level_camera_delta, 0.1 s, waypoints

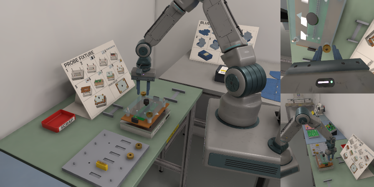R 15 611 1119, -1 100 -1, -99 -1 16, 34. Base. Camera 725, 0 48 88, 100 0 0

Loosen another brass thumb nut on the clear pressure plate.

R500499500499588500500 B500500500
